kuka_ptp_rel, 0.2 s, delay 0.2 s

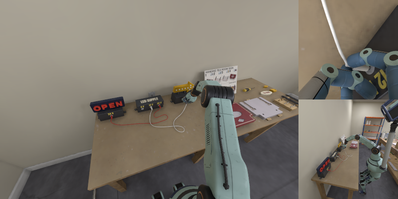R joints 34 58 58 20 43 -45, 604 -374 34, 31 -1 -95, 95 -2 31, 15, tips 0 28 100, 9 2 131, -10 3 131. Torso joints 273. Base. Camera 51 185 709, 70 -23 -67, -31 -95 0

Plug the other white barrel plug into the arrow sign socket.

PTP_REL {A1 -0.35, A2 1.34, A3 -2.83, A4 -0.68, A5 1.34, A6 1.13}
GRIP(0.1)
SET_index({index_x 1.4, index_y -1.2, index_z 0.8})
SET_middle({middle_x -1.8, middle_y 0.5, middle_z 0.2})
